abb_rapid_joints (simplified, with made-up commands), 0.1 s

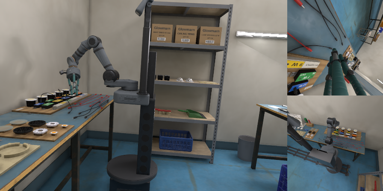R joints -30 36 23 117 12 84 42, 427 218 888, -30 59 -75, -94 -5 34, 24. Torso joints 634. Base. Camera -154 1601 1124, 6 -99 -16, -100 -7 6
MoveAbsJ [-29.6,35.7,22.9,116.5,11.9,83.8,41.6], v10, fine, tool0;
g_MoveTo 23.8;
Set_torso [634.5];
Set_base [0.0,0.0,0.0];

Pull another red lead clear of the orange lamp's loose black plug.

MoveAbsJ [-33.5,42.9,24.6,127.8,27.6,76.0,36.2], v500, fine, tool0;
Set_base [-0.1,0.1,0.0];
